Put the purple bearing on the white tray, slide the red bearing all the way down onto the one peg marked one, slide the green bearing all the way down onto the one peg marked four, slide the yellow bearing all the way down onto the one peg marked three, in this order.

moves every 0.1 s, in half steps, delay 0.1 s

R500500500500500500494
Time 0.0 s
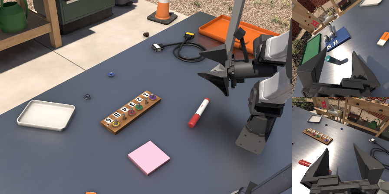C539 R546621440410534526518477596075 L457623306430547554570562536075

R492498497507494493500
R483494493517484483494
R473490490529474474500
R468492489538466468494
R465496487543460464500
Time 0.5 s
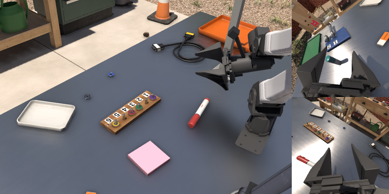C539 R541620438412545518498460592057 L457623306430547554570562536075

R465496487546458464494
R465498490546456464500
R467498491547454465493
R467498491548452468500
R467500491548450471494
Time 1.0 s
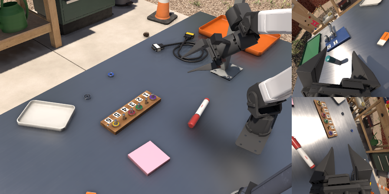C539 R533620435424565507451436559044 L457623306430547554570562536075

R467502491550448472500
R469504492550448472494
R469504492549446474500
R467506491550444475500
R470508491549444476500
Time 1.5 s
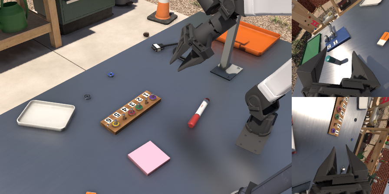C539 R526620433437577505423437507032 L457623306430547554570562536075

R470510491550444475500
R469512492551444477500
R467516491552442479500
R469520492551440480500
R470524493551440480500
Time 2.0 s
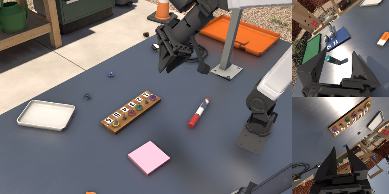C539 R518624430449585513427466440032 L457623306430547554570562536075

R476532495548444481500
R484540495546446481500
R492538497535458486500
R500530497521476491500
R500518500511490495500
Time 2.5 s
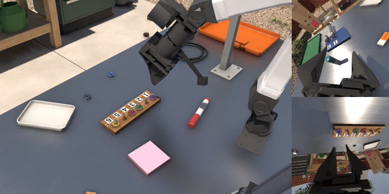C539 R515632429454586522454498411032 L457623306430547554570562536075

hold
hold
hold
R500514500498502499500
R499526502497504498500
R497544500494508498500
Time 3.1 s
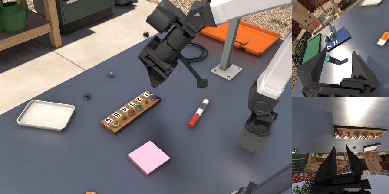C539 R515634429454586523455500411032 L457623306431547554570562536075

R494554501491512499500
R497556500
R498548499
R500534500
R500524503
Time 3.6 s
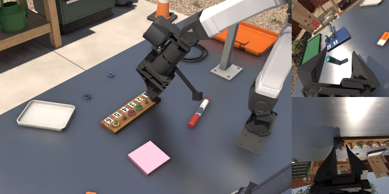C539 R514645429457587522450497413032 L457623306430547554570562536075

hold
R501508498
hold
R502508501498502499500
hold
hold
R500508497498500499468
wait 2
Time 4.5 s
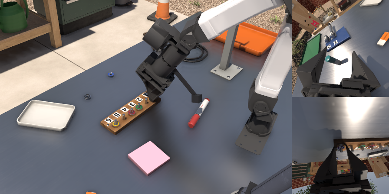C539 R513647429456587522451497413021 L457623306430547554570562536075

hold
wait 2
R500490500500500500500
R497472500
R496454499502498501500
R486446495500496503500
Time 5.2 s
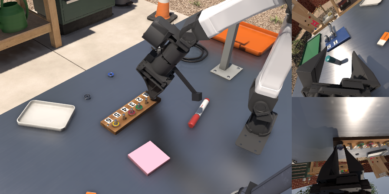C539 R513643429457587522451497413021 L457623306430547554570562536075

R459452488500494503500
R428464480500490500500
R406476474501486498500
R398486471501484498500
R396494469500482497500
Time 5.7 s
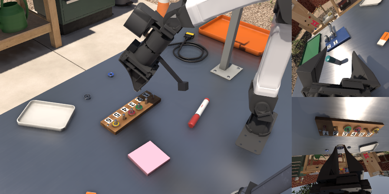C539 R496634424454587518459497409021 L457623306430547554570562536075

R396500469498480499500
R397504468498480499500
R395508464498480499500
R395512464498480499500
R401514466498482499500
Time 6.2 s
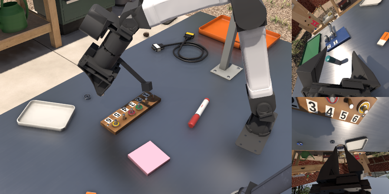C539 R470635416452587509475496403021 L457623306431547554570562536075

R409516469501482498500
R415520471501484498500
R428526473500486497500
R439532478498488499500
R457534484
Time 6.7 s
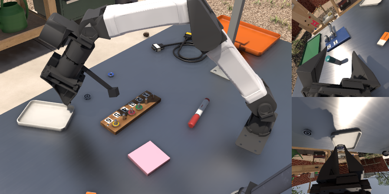C539 R450639410451587504486497401021 L457623306430547554570562536075

R469532488498494499500
R484528491
R494524495500496500500
R498516496
hold
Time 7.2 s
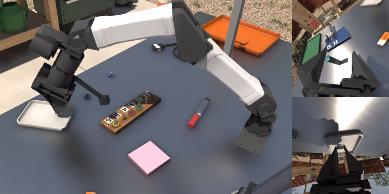C539 R446645409451587503488497401021 L457623306430547554570562536075

hold
hold
R494496491
R489488485
R478490479500496500500
R471498479
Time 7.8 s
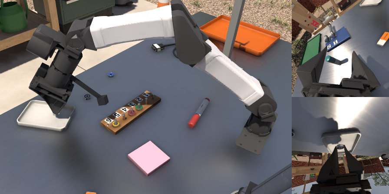C539 R445643408451587502489496401021 L457623306430547554570562536075

R476506485502498501500
R487506493502498501500
hold
R496506499502498501500
hold
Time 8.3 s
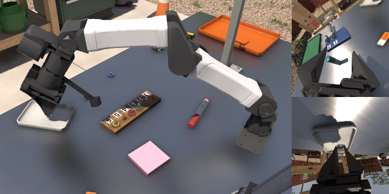C539 R440643405450587502491497400021 L457623306430547554570562536075

hold
R501516498498500499500
R501526498
R501526496498500499500
R497514498499500502500
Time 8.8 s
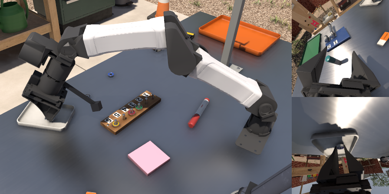C539 R441648406452588501491496400021 L457623306430547554570562536075

R495510496
R500516497
hold
R504514498
hold
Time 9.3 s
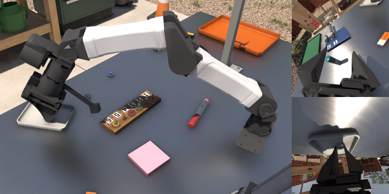C539 R440648406449586501491496400021 L457623306430547554570562536075

hold
R507516497500500497511
hold
hold
hold
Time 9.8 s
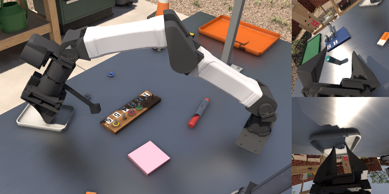C539 R439648405449586501491496400032 L457623306430547554570562536075

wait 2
R506496499
R506476499500500497500
R510450500
R524436508500496497500
R555434505501492496500
R585440509502492494500
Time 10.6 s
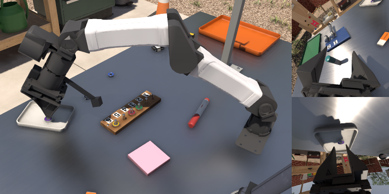C539 R442641406451587501492497400032 L457623306430547554570562536075

R609456512501492488500
R611476514501490486500
R618490511500490483500
R619492509502490484500
R613492508499490487500
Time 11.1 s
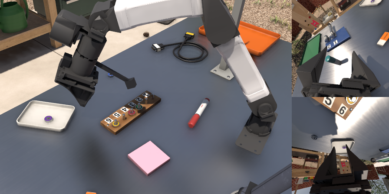C539 R470633409461592498500498400032 L457623306430547554570562536075

R607494509500490490500
R593502508499490492500
R584514507499492492500
R565524505
R546526504498496496500
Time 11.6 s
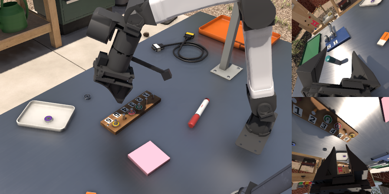C539 R491633411469595496507498400032 L457623306430547554570562536075

R525526503
R512524501500498497500
hold
hold
hold
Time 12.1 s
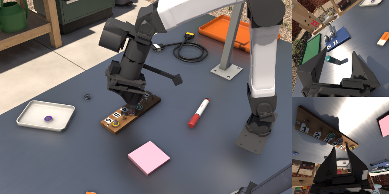C539 R498639411472596495509497400032 L457623306430547554570562536075

R498510499500500503500
R500520497499500504500
R504532498
R504536498500500500500
R500530500
R498524499
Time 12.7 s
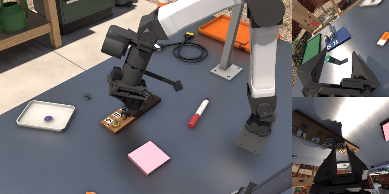C539 R499645411471596495509497400032 L457623306430547554570562536075

R500516500
hold
hold
R502510497498500499468
hold
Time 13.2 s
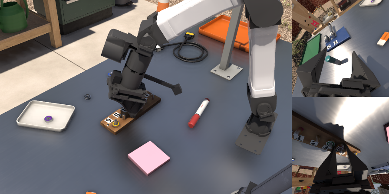C539 R498646411470595494509497400031 L457623306430547554570562536075

hold
hold
R503510500
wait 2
R501488498500500500500
R502468501502502501500
R504450508502506501500
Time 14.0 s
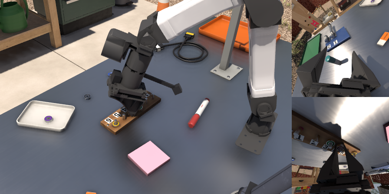C539 R498644411470595495509497400021 L457623306430547554570562536075

R510444517502514501500
R522454524500524500500
R533472536501532498500
R535484540502536501500
R533492539502536501500
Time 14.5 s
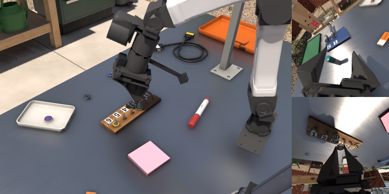C539 R503636417469595502488498401021 L457623306430547554570562536075

R533496536502536501500
R532498538502538501500
R532500538500536503500
R529504538502534504500
R525510533502530504500
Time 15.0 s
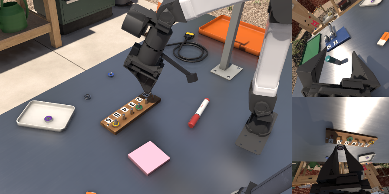C539 R510636425470595510462498407021 L457623306430547554570562536075

R521514525500524503500
R514516515500514500500
R505516506500508500500
R500510503
hold
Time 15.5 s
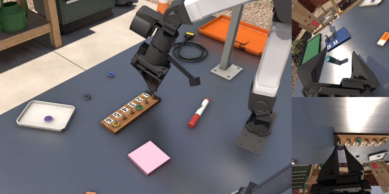C539 R514640429471595514449498414021 L457623306430547554570562536075

hold
R497500500499500502500
R494496498499498504500
hold
R496496502
hold
hold
R498496503
R496496505502500501500
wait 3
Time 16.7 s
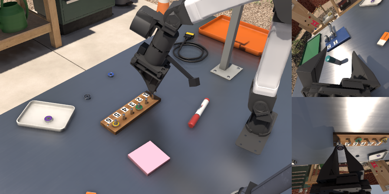C539 R513639429470594514450497414021 L457623306430547554570562536075

R499508502500500497500
R500516500499500494500
R502518501497500493500
R502514501
R501518498501500498500
R502526501
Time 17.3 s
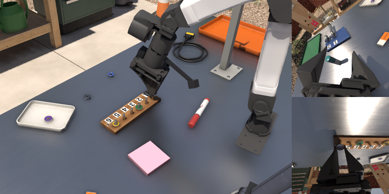C539 R514643429473596513450498413021 L457623306430547554570562536075

R503530500501500498500
R503526500
hold
R503508500
hold
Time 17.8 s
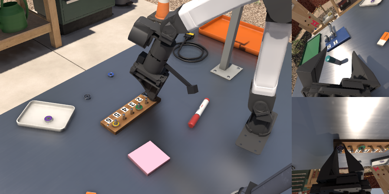C539 R514647429473595513450498413021 L457623306430547554570562536075

hold
R503508500501500498510
hold
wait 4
R502490501500500500500
R500472503
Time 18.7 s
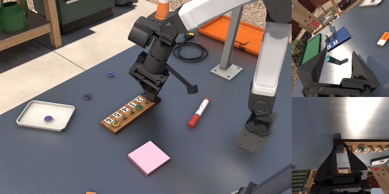C539 R514646429473595513450498414031 L457623306430547554570562536075

R495454496500494503500
R490448493500488503503
R485460487499480502500
R480478476498472499500
R478490472500466497500
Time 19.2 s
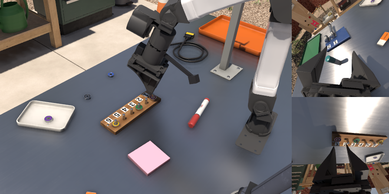C539 R512638426472595509461497408034 L457623306430547554570562536075

R478498472500466497500
R479502475498466499500
R479504475498466499500
R475504477499466502500
R475508477500466503500
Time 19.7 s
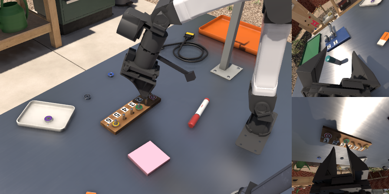C539 R507638421471596502486497401034 L457623306430547554570562536075

R479518478499468502500
R485530479498472499500
R492538487500482500500
R496538492500492500500
R501532496
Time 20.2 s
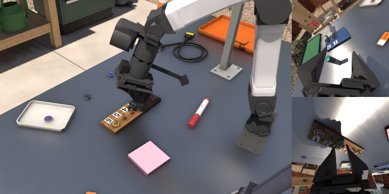C539 R503643416471596495507497400034 L457623306430547554570562536075

R500526497
hold
hold
R500508497500498500466
hold
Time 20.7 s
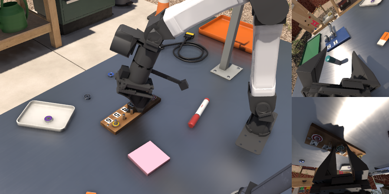C539 R503647416471596495507497400028 L457623306430547554570562536075

hold
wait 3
R500490500500500500500
R499470502502500501500
R498452496
R495446494
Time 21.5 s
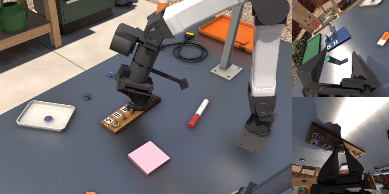C539 R503644417471596496507498400021 L457623306430547554570562536075

R484460481
R474482471500498503500
R471498472
R475510480500498503500
R485516489
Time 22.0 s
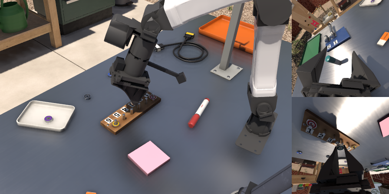C539 R499638412470595496508498400021 L457623306430547554570562536075

R495516494503500500500
R501514498501500498500
hold
hold
hold
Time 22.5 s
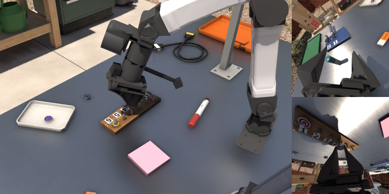C539 R498640411469595496509498400021 L457623306430547554570562536075

R500506500
R500510500501500498500
R501514498501500496500
R503518500499500494500
hold
hold
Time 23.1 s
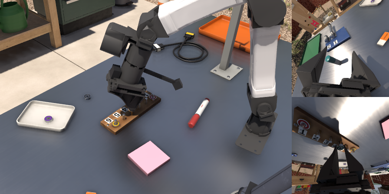C539 R498642411471596496509498400021 L457623306430547554570562536075

hold
R503516500
R504526501497500500500
R506528499
R506524499
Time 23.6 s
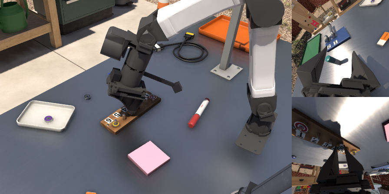C539 R498645411470595495509498400021 L457623306430547554570562536075

R506518499
hold
hold
R506510499500500497512
hold
hold
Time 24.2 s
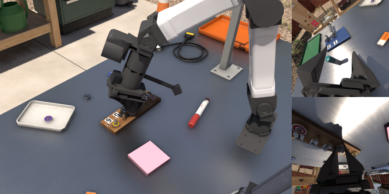C539 R498646411470595496509499400033 L457623306430547554570562536075

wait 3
R502490497498498499500
R499470494499500502500
R493454493
R485446484
R465460463500502503500
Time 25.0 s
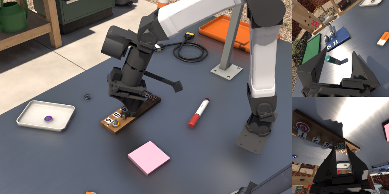C539 R498643411471596496508499400033 L457623306430547554570562536075

R451482445499504502500
R449508444499504502500
R459528458
R479542478
R494548491
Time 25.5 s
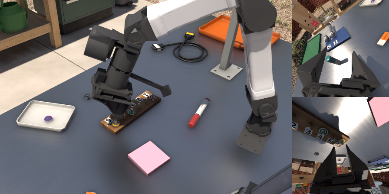C539 R488641400469595496506498400033 L457623306430547554570562536075

R501540498
R501528498
R498518499
hold
hold
R500514500501502498467
